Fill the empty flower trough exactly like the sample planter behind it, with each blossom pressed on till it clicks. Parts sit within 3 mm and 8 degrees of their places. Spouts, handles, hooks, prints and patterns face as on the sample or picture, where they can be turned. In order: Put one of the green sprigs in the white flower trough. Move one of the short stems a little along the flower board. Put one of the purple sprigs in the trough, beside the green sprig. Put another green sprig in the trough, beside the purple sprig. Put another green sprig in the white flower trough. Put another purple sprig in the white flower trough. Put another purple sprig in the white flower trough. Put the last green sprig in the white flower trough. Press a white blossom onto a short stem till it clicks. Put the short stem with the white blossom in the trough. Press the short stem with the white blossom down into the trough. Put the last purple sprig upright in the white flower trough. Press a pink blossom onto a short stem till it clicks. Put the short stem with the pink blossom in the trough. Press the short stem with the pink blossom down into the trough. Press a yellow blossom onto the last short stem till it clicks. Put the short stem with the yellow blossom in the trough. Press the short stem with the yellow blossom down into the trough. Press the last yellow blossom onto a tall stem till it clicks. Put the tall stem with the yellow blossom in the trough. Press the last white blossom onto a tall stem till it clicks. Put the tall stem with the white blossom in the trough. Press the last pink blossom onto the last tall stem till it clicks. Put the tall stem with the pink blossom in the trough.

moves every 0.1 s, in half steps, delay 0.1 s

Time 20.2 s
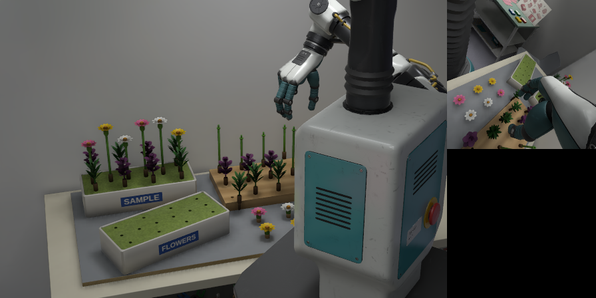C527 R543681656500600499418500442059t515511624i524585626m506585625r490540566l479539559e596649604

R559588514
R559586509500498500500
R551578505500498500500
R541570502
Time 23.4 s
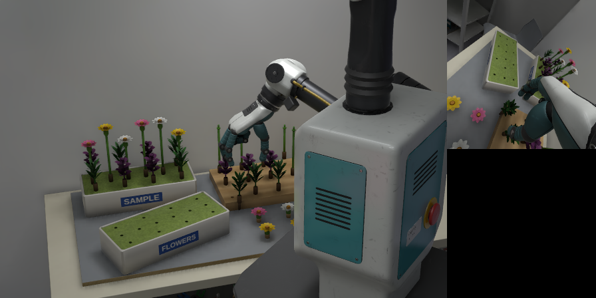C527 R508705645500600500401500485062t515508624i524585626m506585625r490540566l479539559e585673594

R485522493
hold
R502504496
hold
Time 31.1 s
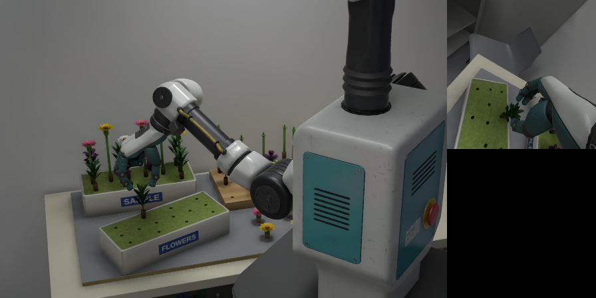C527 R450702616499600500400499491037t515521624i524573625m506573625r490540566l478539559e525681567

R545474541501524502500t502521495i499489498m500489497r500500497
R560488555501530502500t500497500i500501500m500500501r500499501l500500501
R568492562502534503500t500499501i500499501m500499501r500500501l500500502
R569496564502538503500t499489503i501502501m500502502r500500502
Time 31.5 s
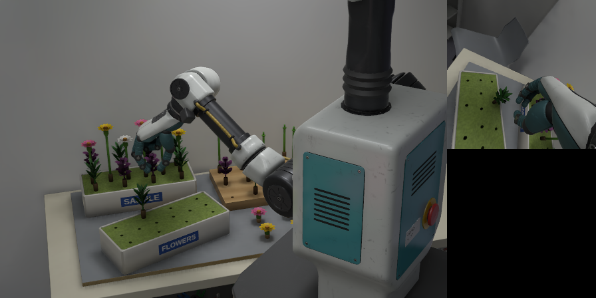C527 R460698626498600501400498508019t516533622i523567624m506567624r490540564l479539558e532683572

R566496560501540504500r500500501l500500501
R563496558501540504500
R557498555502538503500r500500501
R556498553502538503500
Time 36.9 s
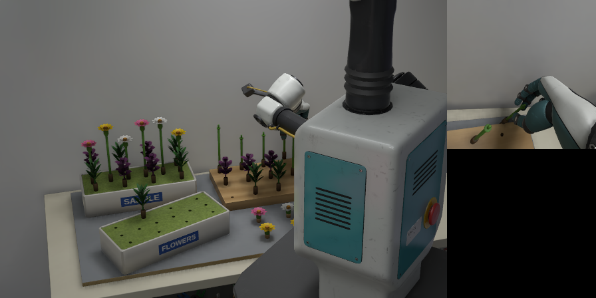C527 R537716702496598518529484594011t515533624i524560625m506558625r490540566l479539559e562674594

Rt499504500i500496500m500495500
Rt499504500i500496500m500495500
Rt500504500i500496500
Rt500504500i500496500
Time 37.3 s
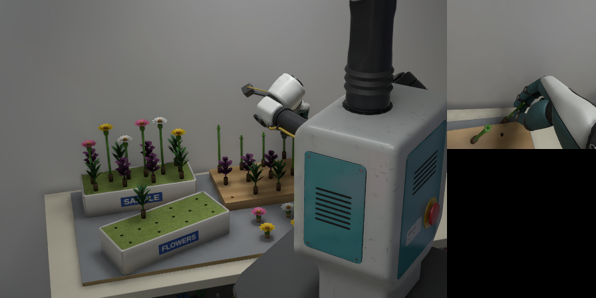C527 R537716702496598518529484594001t515538624i524556625m506551626r490540566l479539559e562674594

Rt500505500i500495500
Rt500503499i499499499m500498499
Rt501507497i499497498m500496498r500500497l500501498
Rt502507497l501500497
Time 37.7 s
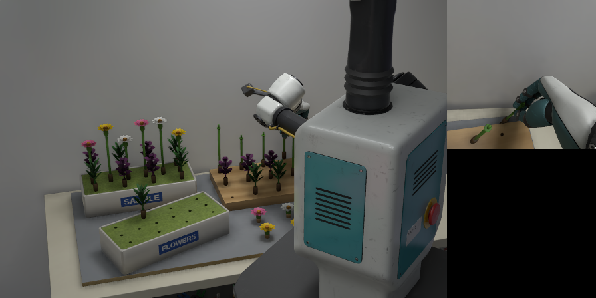C527 R537716702496598518529484594000t514540625i524554625m506550625r490540566l478539559e562674594

Rt501508497i499496499m499495498r500500497l501501497
Rr500500497l501501498
R499484496r500500497l501500498
R499466496m500496498r500500497l500500498
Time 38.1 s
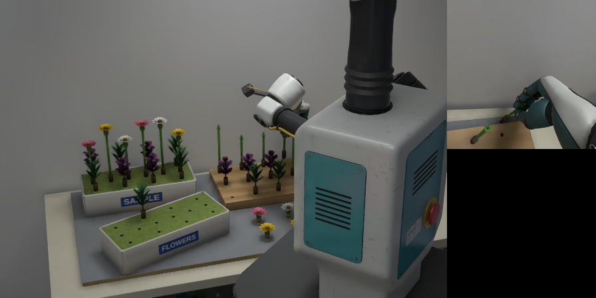C527 R537716702496598518529484594000t514541624i524553625m506549625r490540562l479540556e562674594

R501454492496500498500r500500497l500500498
R501450487490500497500l500500498
R499460478485500493500r500501497l500501498
R498474470480500490500l500501498
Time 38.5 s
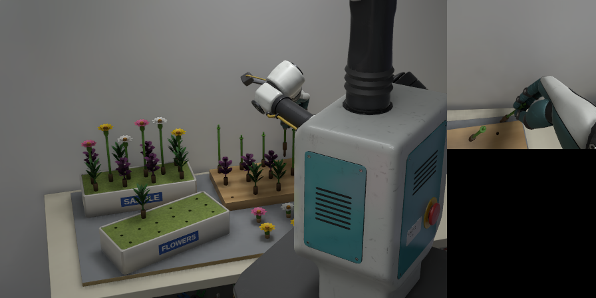C527 R537708700498599514528488595000t514541624i524553625m506549625r490540559l479540553e563673595

R496490468479500488500
R497500475484498492500r499501499l500501499
R499504486491500494500
R501502492r499502499
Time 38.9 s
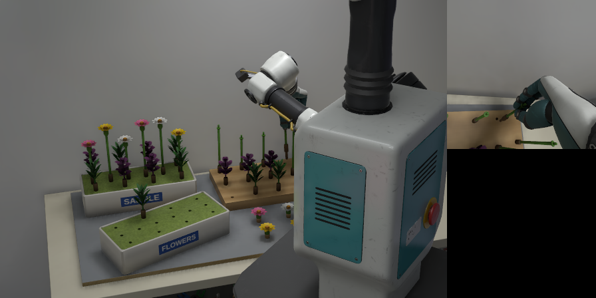C527 R537707695504600501527498596000t514541624i524553625m506549625r490541557l478542551e560671596

R501496494499500498500
R502496496
hold
R500496497501500502500
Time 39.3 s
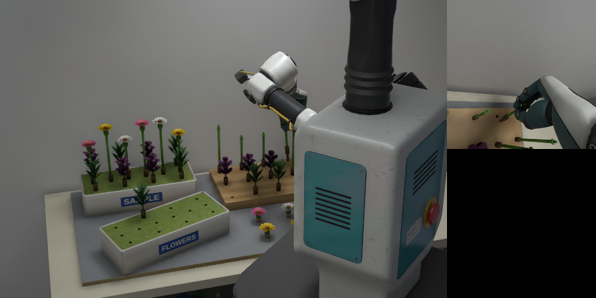C527 R537707695506600500528498596000t514541624i524553625m506549625r490543556l478542551e559671596

R500496497508500504500t501506499m500497499
R502498496515500507500t501504499i499498499r500500501l501499501
R502500493516500508500r500499502l501499502
R501500492516500508500t501504499
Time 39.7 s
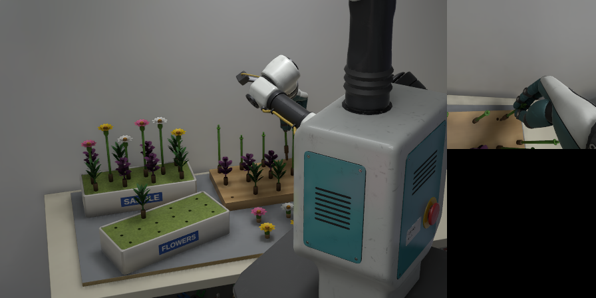C527 R537708695502600506528493596000t514541624i523554625m506547625r490543557l478541552e562673595

R500498493512500506500i500497499r500499502
R501498494l500500501
hold
hold
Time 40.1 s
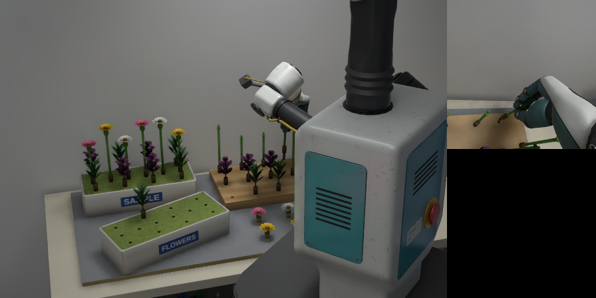C527 R537708694499599513528488595000t515541624i524554625m506547625r490541559l478541553e567676593

Rt500505498
R502496496
R506500491
R507502490
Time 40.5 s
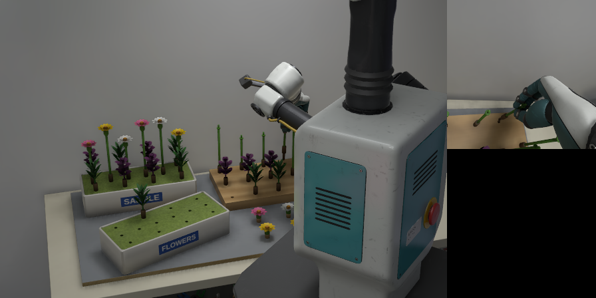C527 R537708694499599513528488595000t516540624i524554625m506547625r490541559l478541554e567676593

R506504491
R504506495
R502512496
R500512497
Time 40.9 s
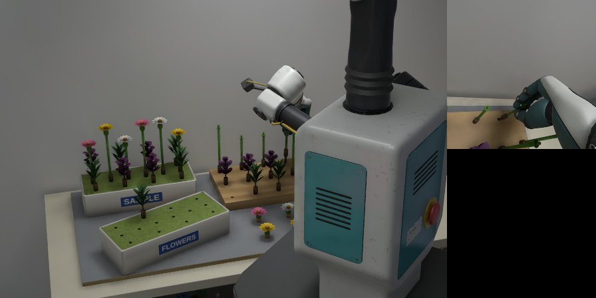C527 R538710693499599513528488595000t516540624i524553625m506547625r490541559l478541554e569678592

hold
hold
hold
R499504498
R498514501
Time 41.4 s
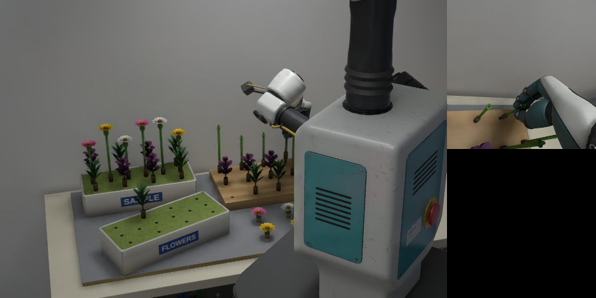C527 R538712693499599513528488595000t516540624i524553625m506547625r490541559l478541554e569678592

R497518502
R497514502
R497508500
hold
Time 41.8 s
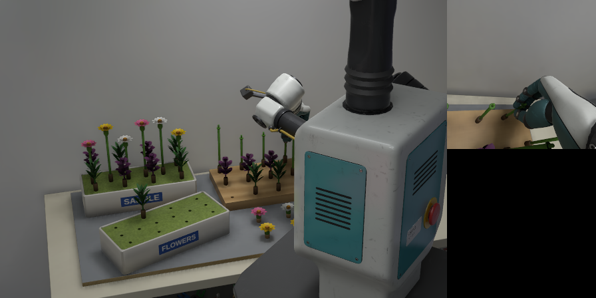C527 R537716694499599513528488595000t516540624i524554625m506547625r490541559l478541554e567678591

R502496496
hold
Rt500505499i499497499
Rt500506498i499496499m499497498r500501499l501500499
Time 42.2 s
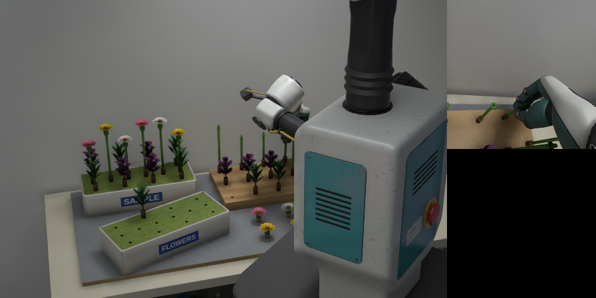C527 R537716694499599513528488595000t516541624i524553625m506547625r490541559l478541554e566678591

Ri499497499m500498499l500500499
Rt500498500i500504501m500506501r500500501l501499501
Rt499483502i501517502m501520502r500499505l500500503
Rt499474501i501522501m501529501l501499505
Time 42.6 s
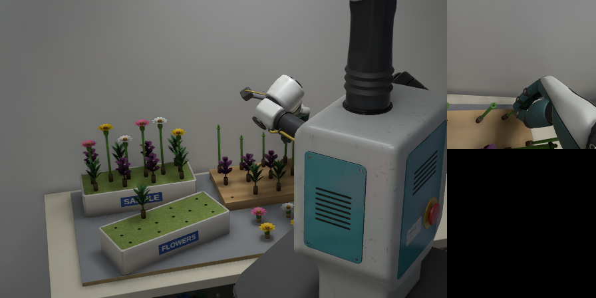C527 R537716694499599513528488595000t516543623i524553625m506548625r490542559l478541553e566678591

Rt499475500i500521499r500500504l500500503
Ri499514499m499516499r500500502
Ri499507499m499507499r500500502l500500502
Rt500498500
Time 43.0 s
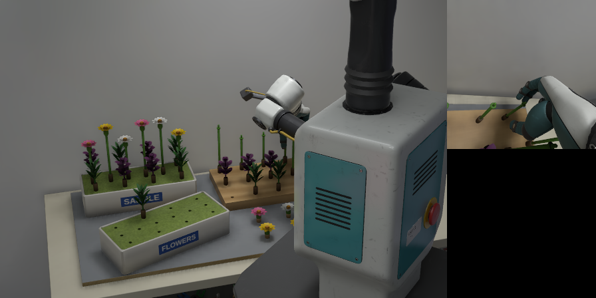C527 R537716694499599513528488595045t515516624i524577626m507576626r490541564l478540557e566678591

hold
Rr500499501l501499501
hold
hold
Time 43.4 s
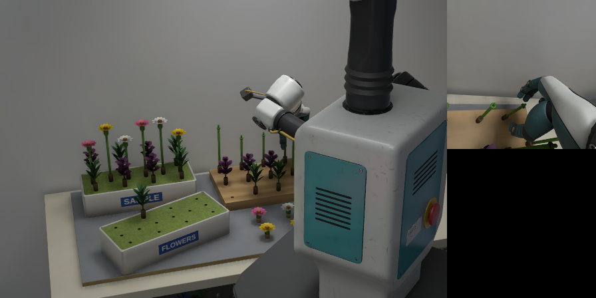C527 R537716694499599513528488595050t515514624i524579625m506580625r490541566l478540559e566678591

Rm500499500
R500484497t500494500i500506500m500506500
R500466497
R496452495498502501500
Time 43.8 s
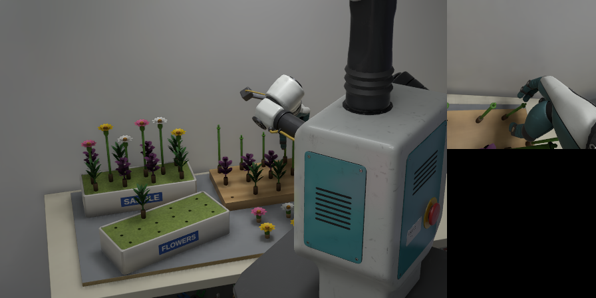C527 R537716694499599513528488595052t515513624i524581625m506580625r490540566l479539560e567678591

R487450492496504501500
R468456484494508499500
R447472472493510500500
R443486455490512500500
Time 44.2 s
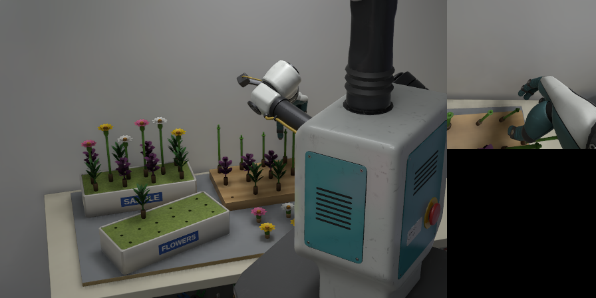C527 R534707693499599510531490595062t515509624i524585625m506586625r490540566l479539560e564676593

R458490436490514500500
R480494428490514500500
R501500430492512499500
R508512447493508500500
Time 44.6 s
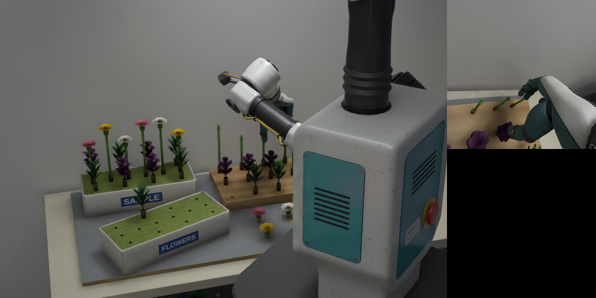C527 R525705682500600504540496592062t515509624i524585625m506586625r490540566l479539560e557678590

R508522470496506501500
R503522488
R499510496497502500500
hold
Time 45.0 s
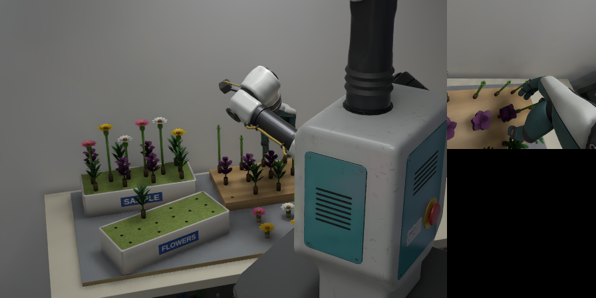C527 R527709675500600501544500590062t515509624i524585625m506586625r490540566l479539560e560682587

hold
hold
R502518499t500506500i500494500m500495500
R501540502
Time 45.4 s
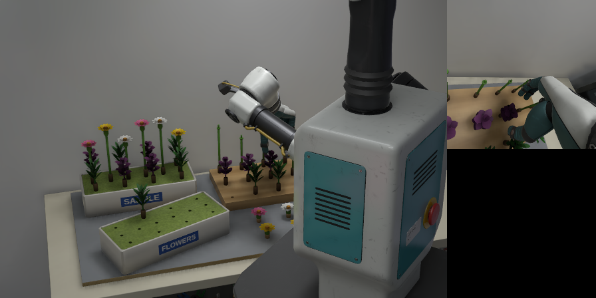C527 R526710675500600500544500590062t515509624i524585625m506586625r490540566l479539560e559682587

R500546500t500506500m500495500
R500532500t500504500i500495500m500495500
R500518497t500504500i500495500m500495500
R500504497i500495500m500495500
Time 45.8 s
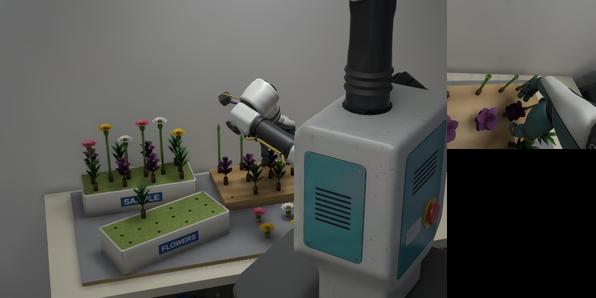C527 R526718675500600499544501590050t515515624i524579625m506580625r490540566l479539560e559683585

Rt500504500i500495500m500495500
Rt500504500i500495500m500495500
Rt500504500i500495500m500495500
Rt500504500i500496500m500495500
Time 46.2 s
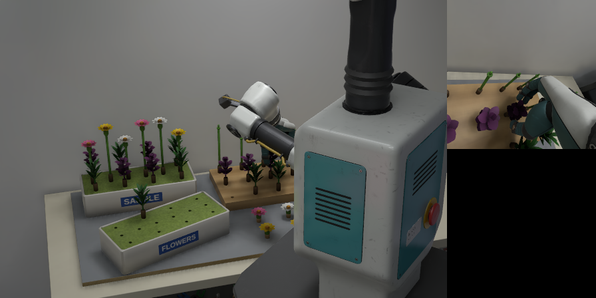C527 R526719675500600500544500590039t515519624i524572625m506573625r490540566l479539560e559683585

Rt500504500i500496500m500495500
Rt500499500i500501500m500495500
Rt500499500i500501500m500495500
Rt500503500i500498500m500500499
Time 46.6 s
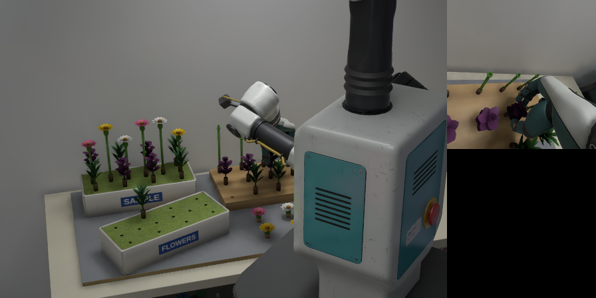C527 R526719675500600500544500590032t515521625i524569625m506568625r490540566l479539560e559683585

Rt501510498i500495499m500499499r500500499l500500499
Rt501513498i499494499m500498499r500500497l500500497
Rt501509498i499496499l501500497
R500486497t501508499i499495499m500496499r500500497
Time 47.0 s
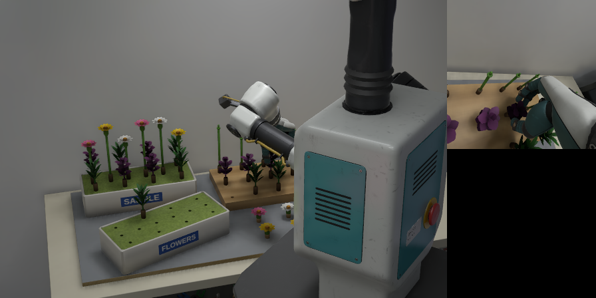C527 R526719675500600500544500590030t515523624i524569625m506567625r490540565l479539559e559683585

R500470497r500500497l501501497
R500446497502496499500t500509499i500494499m500495499
R500424497502490499500t500510498r500500497
R499410496500484500500i499494499m500495499r500500497l500500498
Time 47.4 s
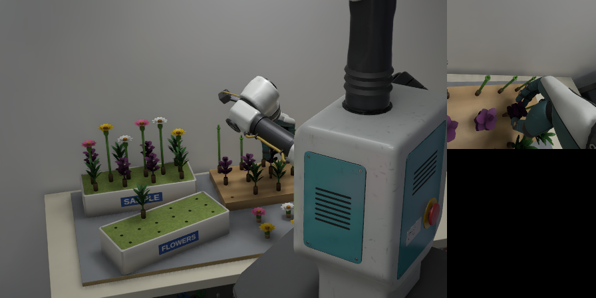C527 R526714675500600500543500590028t515524624i524568625m506566625r490540561l479540555e559683586

R494400492500478500500t501510498l500500498
R484408485500476500500i499494499r500501497l500500498
R467426472500474500500t502510498l500501498
R451452457498472501500t502511498
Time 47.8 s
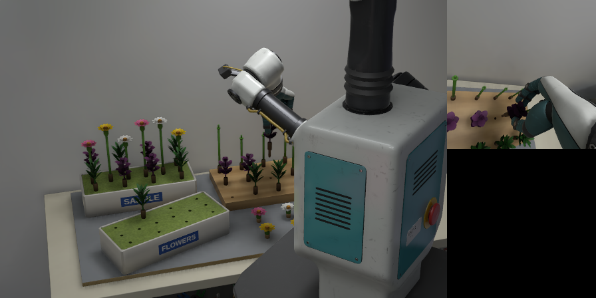C527 R525696674500600500530500595027t514525624i523567625m507566625r490540558l479540553e561679590

R433474442500468500500m499495498r499501499
R423490435500466500500l500501499
R420502432500464500500i499494498r500502499
R422506433498462501500
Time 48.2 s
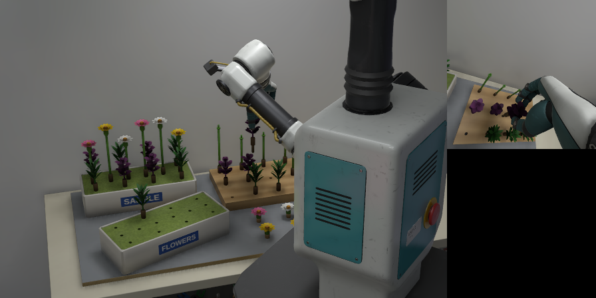C527 R512690664500600500509500600026t515525624i524567626m506565625r490541557l478541551e555682586

R422508433500462500500t501511497
R422508433500462500500t501512497
R423510432500462500500
R420508432498462501500
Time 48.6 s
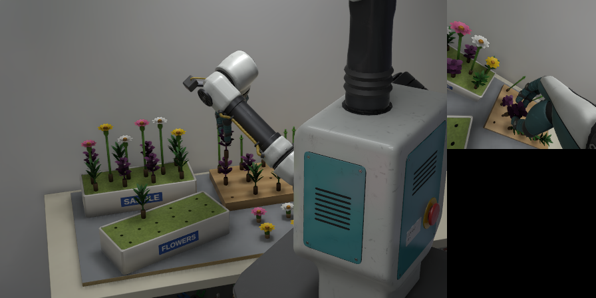C527 R496692651501600500482500598025t515525624i523567625m506565625r490543556l478542551e546687577

R418508429498464501500
R416508430501466502500
R416512430501466502500
R427514437500472500500
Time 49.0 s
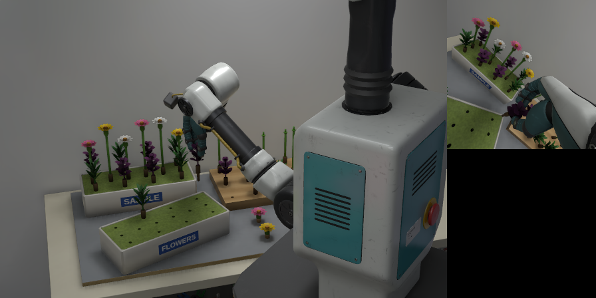C527 R479694637500600500457500590025t515526624i523567625m506565625r490543556l478542551e535689566

R439514448500478500500
R457518462500484500500
R477524479498490501500
R493522490498494501500
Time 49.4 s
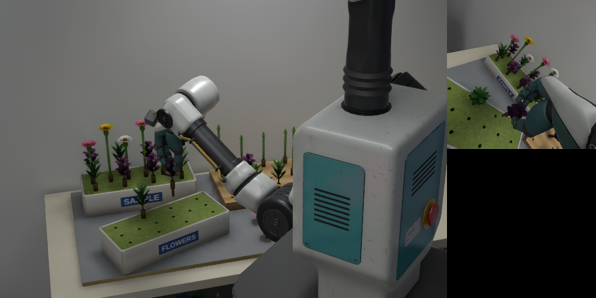C527 R466698627500600501442500582025t515526624i523567625m506565625r490543556l478542551e528688557

Rt500511497
R500500497
hold
hold
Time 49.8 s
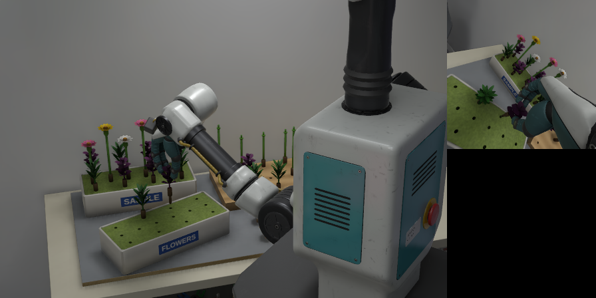C527 R465701626500600500440500580025t514526624i523567625m506565625r490543556l478542551e529689556

hold
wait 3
R502506499
R502512499
R502518499
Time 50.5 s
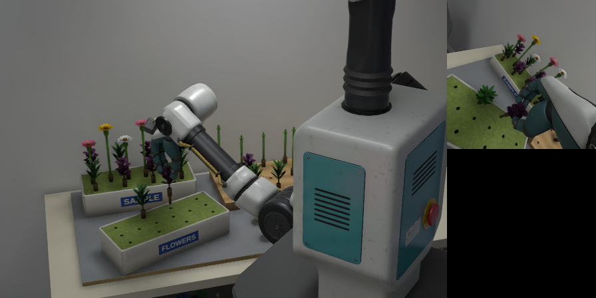C527 R465702626500600500440500580025t514526624i523567625m506565625r490543556l478542551e529690556

R502514499
R500508497
hold
R499500496
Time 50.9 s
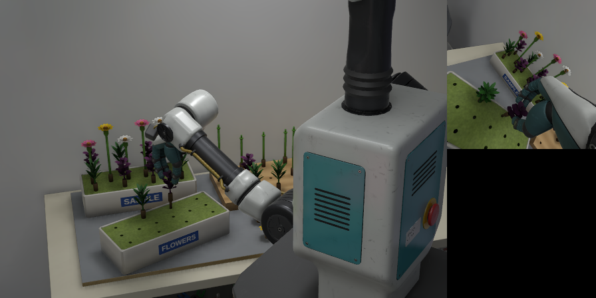C527 R465705626500600500440500580025t514526624i523566625m506565625r490543556l478542551e530690555

hold
hold
R500512497t502516496i499491498m500492497
R500524497t502517496
R499530496t502518496i499490498m500491497
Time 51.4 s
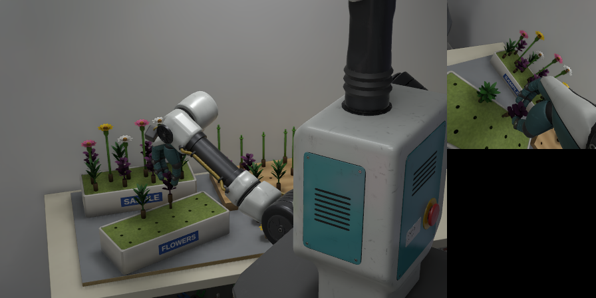C527 R465707626500600500440500580024t514526624i523566625m506565625r490543556l478542551e530691555

R499530496t502518495
R499522496
R502514496
hold
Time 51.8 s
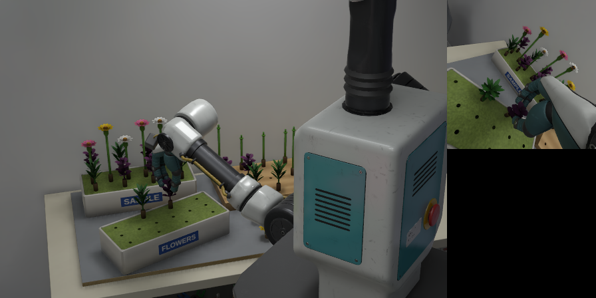C527 R465710626500600500440500580022t514527624i523565625m506564624r490543556l478542551e531692554

hold
R500502497t502513497i499493498m500494498
R500500497t501504499i500498499m500498499
R500498497t500499500i500501500m500501500
Rt500497500i500503500m500503500
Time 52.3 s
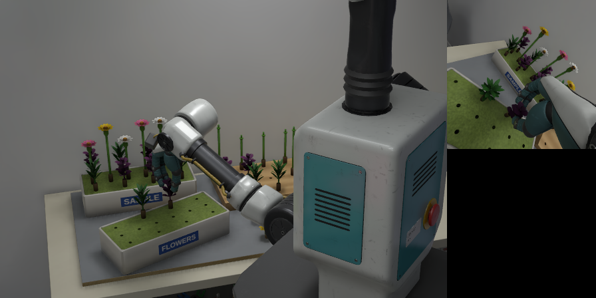C527 R465710626500600500440500580024t514526624i524566625m506564625r490543556l478542551e531692554

Rt500496500i500505500m500505500
Rt501488500i500514500m500515500r500500503l500499503
Rt501488500i500512500m500513500r500499504
Rt501493500i500507500m500508500r500498507l501498506
